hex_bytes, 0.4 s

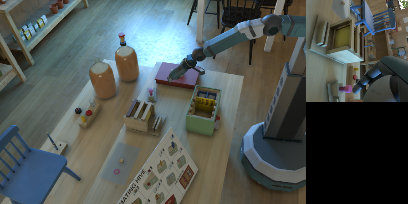R 30 1082 1151, -22 88 41, -88 0 -47, 16, tips 15 25 124, 15 68 125, 6 43 74. Base. Camera 2065, -6 74 67, 100 8 0

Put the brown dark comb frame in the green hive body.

800800800800800800D55800800800800800800800800800A117F9797
